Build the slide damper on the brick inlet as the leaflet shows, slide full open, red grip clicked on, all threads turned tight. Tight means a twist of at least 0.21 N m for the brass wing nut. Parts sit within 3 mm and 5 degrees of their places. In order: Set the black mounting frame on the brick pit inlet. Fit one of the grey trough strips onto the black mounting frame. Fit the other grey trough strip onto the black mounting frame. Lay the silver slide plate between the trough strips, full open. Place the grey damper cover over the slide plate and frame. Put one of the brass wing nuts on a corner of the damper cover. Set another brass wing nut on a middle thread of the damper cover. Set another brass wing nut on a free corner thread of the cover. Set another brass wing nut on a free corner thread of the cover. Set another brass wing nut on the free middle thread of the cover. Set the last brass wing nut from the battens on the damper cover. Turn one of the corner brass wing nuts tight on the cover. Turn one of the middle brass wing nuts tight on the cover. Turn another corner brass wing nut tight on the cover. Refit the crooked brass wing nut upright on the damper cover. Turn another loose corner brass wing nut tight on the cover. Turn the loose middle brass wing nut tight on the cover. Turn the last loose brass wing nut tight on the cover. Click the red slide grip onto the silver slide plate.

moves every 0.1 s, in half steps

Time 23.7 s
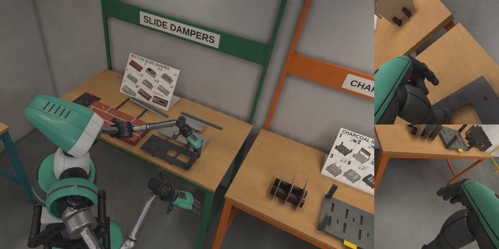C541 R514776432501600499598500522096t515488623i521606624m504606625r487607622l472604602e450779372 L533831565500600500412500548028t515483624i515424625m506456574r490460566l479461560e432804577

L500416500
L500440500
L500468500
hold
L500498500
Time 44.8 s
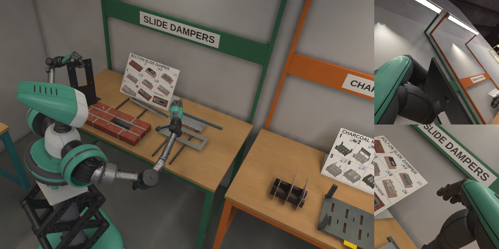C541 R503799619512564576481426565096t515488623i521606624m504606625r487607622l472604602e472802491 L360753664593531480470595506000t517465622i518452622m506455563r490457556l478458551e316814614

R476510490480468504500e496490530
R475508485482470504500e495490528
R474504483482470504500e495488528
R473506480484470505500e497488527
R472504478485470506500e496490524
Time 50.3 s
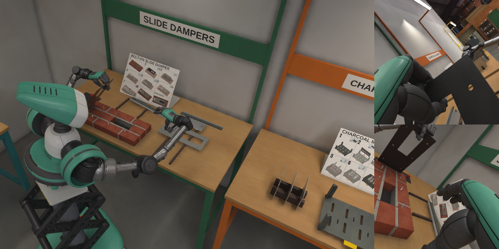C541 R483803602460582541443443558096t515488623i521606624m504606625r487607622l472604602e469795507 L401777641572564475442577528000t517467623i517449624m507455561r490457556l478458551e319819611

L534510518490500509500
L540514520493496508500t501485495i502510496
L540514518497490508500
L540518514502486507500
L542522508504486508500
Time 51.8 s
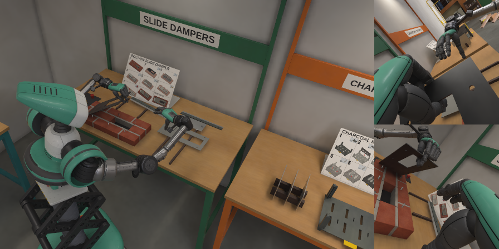C541 R483803602460582541442443558096t515488623i521606624m504606625r487607622l472604602e469795507 L427796635554581477426559531000t516466623i517448625m506455562r490457556l478458551e327816615

L504512463504512508500
L501510473502510505500t503485495
L499504485501506504500
hold
hold
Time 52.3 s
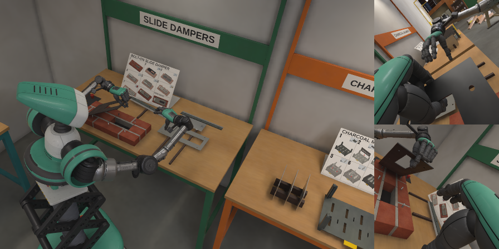C541 R483803602460582541443443558096t515488623i521606624m504606625r487607622l472604602e469795507 L428799629550583475426556538000t517466622i517447625m506455562r490457556l478458551e328816615

L498496499
hold
L503502497501502503500
L506508494502502505500
L513516487503502510500
L519524483504502512500
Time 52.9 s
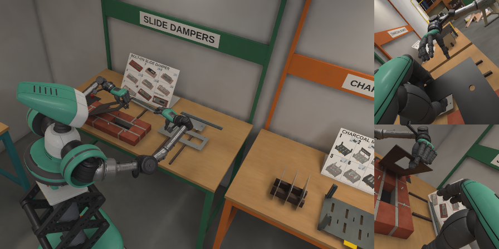C541 R483803602460582541443443558096t515488623i521606624m504606625r487607622l472604602e469795507 L429802627547585476425553539000t517466622i517447625m506455562r490457556l478458551e328816615

L522530484506502513500
L524532485508502513500
L522534486507500515500
L520536490507500515500
L518538491507500515500
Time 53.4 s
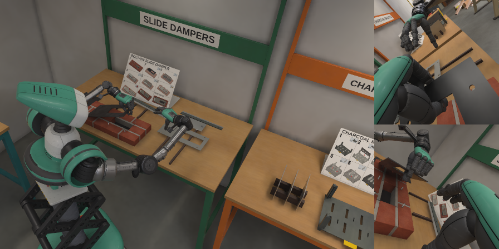C541 R483803602460582541442443558096t515488623i521606624m504606625r487607622l472604602e469795507 L435812625536591481419541543000t518466622i517447625m506455562r490457556l478458551e332816616

L516538491507500515500
L511538491507500515500
L509540493507500515500
L508540494509500516500
L508540496509500516500
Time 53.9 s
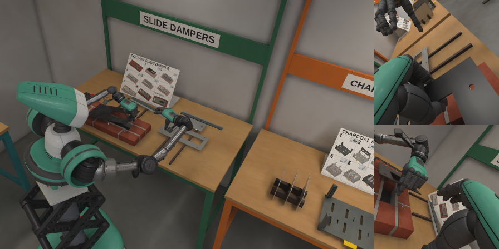C541 R483803602460582541443443558096t515488623i521606624m504606625r487607622l472604602e469795507 L438824623523597487415526545000t518466622i517447625m506455562r490457556l478458551e335815617

L506540496507500515500
L503540497507500515500t501485495
L503530497507500511500
L503518499504500508500
L501508498
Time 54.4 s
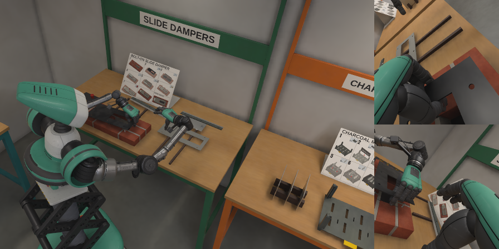C541 R483803602460582541443443558096t515488623i521606624m504606625r487607622l472604602e469795507 L439833623512599493413514547000t518465622i517447625m506455562r490457556l478458551e338815617

hold
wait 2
L498496499500500500500
L498494499
L498486499499500497500
L496476501496500494500
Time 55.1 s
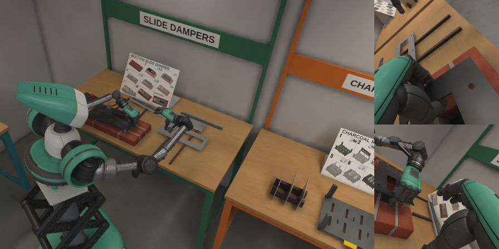C541 R483803602460582541443443558096t515488623i521606624m504606625r487607622l472604602e469795507 L438833623513599493413515547000t518465622i516447625m506454562r490457556l478458551e337815617

L491464501493500489500
L487452500492500487500
L485448501493500485500
L486448504491500484500
L485448506490500486500
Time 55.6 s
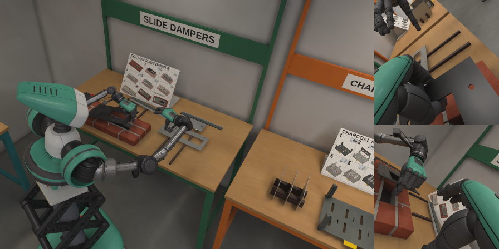C541 R483803602460582541443443558096t515488623i521606624m504606625r487607622l472604602e469795507 L436822623525596487416529545000t517465622i516447625m506454562r490457556l478458551e333815616

L485450506490500486500
L485450507492500487500
L485450507492500487500
L480450508490500486500
L477452511490500486500
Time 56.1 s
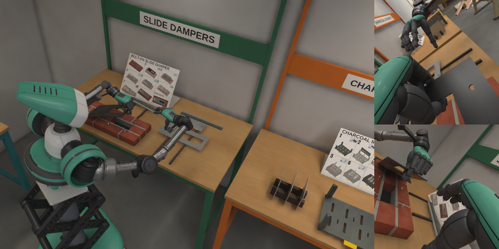C541 R483803602460582541443443558096t515488623i521606624m504606625r487607622l472604602e469795507 L432809625539590479421544542000t517465622i516447625m506454562r490457556l478458551e330816616

L476454513492500487500
L472456514494500487500
L467460516493500489500
L464464519493500491500
L461470522494502492500
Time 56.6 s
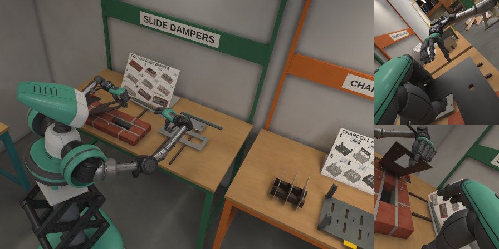C541 R483803602460582541443443558096t515488623i521606624m504606625r487607622l472604602e469795507 L426798628550583474427556539000t517465622i516446625m506454562r490457556l478458551e326816615

L458476524494502494500e478496501
L461482522495500496500e479496499
L468484519497500497500t500485495e484498499
L480490510e492498499
Le496498501
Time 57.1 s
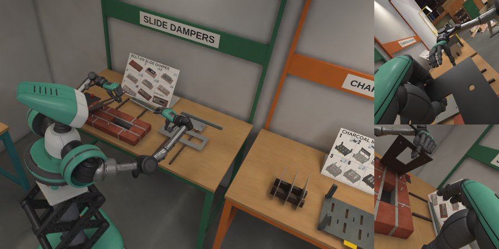C541 R483803602460582541443443558096t515488623i521606624m504606625r487607622l472604602e469795507 L418794633555579471431562538000t517465622i516446625m506454562r490457556l478458551e322816614

L497498503
hold
L500498500499500502500
L505498504499498502500
L511498510499494502500
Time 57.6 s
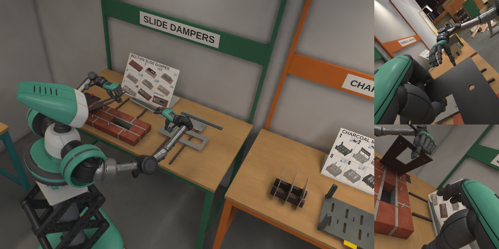C541 R483803602460582541443443558096t515488623i521606624m504606625r487607622l472604602e469795507 L418794633554579471430562537000t517465622i516447625m506454562r490457556l478458551e322816614

L521500518501488503500
L531506521502486505500
L535510510502490507500
L532510492504498508500
L522510472504506508500
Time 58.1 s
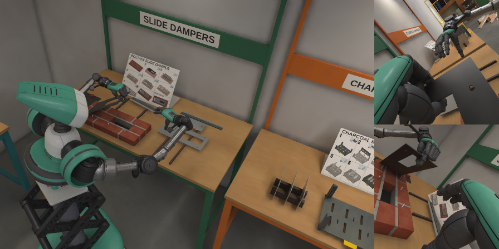C541 R483803602460582541442443558096t515488623i521606624m504606625r487607622l472604602e469795507 L426797637554581477425559532000t517466622i517447625m506454562r490457556l478458551e326815616

L510506459502512507500
L502504463501512504500
L498498474501510503500
L497498484501506503500
hold
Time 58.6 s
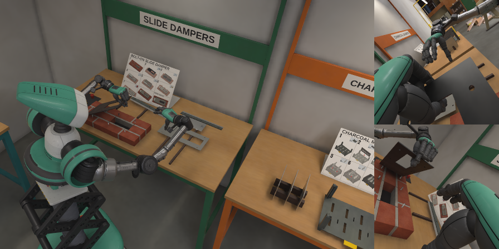C541 R483803602460582541443443558096t515488623i521606624m504606625r487607622l472604602e469795507 L427799629550583474427556539000t516466622i517447625m506454562r490457556l478458551e327816616

hold
hold
L504504499501500504500
L510510495502500507500
L518520489505500510500
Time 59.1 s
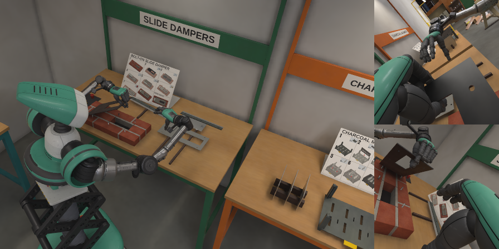C541 R483803602460582541443443558096t515488623i521606624m504606625r487607622l472604602e469795507 L428800628548584474426554539000t516466622i517447625m506454562r490457556l478458551e327815616

L524526485506502513500
L526530486508502513500
L524532485508500513500
L522532486507500515500
L519534488507500515500
